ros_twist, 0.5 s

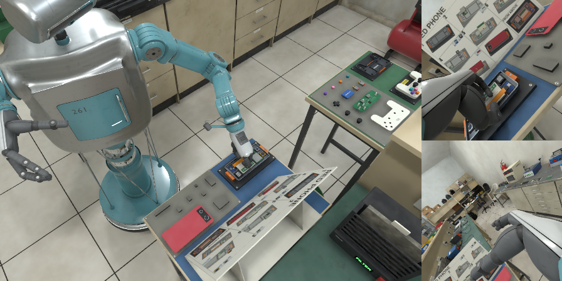R 449 -67 428, 47 85 -23, 84 -51 -19, 96, tips 15 -12 123, 21 106 124, 4 106 125. L 429 418 21, 3 4 -100, -99 -15 -4, 7, tips 18 -31 106, 18 -62 108, 7 -44 68. Base. Camera 907 107 930, -54 22 -81, 40 91 -2

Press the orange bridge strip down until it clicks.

right_twist: {linear: {x: 0.000, y: 0.000, z: 0.000}, angular: {x: 0.00, y: 0.00, z: 0.00}}
right_gripper: {position: 0.096}
right_thumb: {thumb_x: 0.000, thumb_y: 0.000, thumb_z: 0.000}
right_index: {index_x: 0.000, index_y: 0.000, index_z: 0.000}
right_middle: {middle_x: 0.000, middle_y: 0.000, middle_z: 0.000}
left_twist: {linear: {x: -0.001, y: 0.004, z: 0.019}, angular: {x: 0.00, y: 0.00, z: 0.00}}
left_gripper: {position: 0.007}
left_thumb: {thumb_x: 0.000, thumb_y: 0.000, thumb_z: 0.000}
left_index: {index_x: 0.000, index_y: 0.000, index_z: 0.000}
left_middle: {middle_x: 0.000, middle_y: 0.000, middle_z: 0.005}
cmd_vel: {linear: {x: 0.000, y: 0.000}, angular: {z: 0.000}}
